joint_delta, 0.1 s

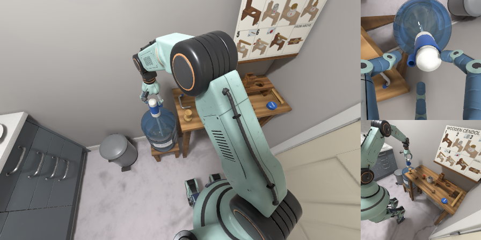R joints -24 39 77 -4 54 -10, 536 247 110, 3 2 -100, 81 59 4, 72, tips 0 -44 146, 38 22 146, -38 22 146. Torso joints 253. Base. Camera 40 197 685, 50 -10 -86, -20 -98 0

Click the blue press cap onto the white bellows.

R528425625503377558499t500500501i499500500m501500500 B500500500
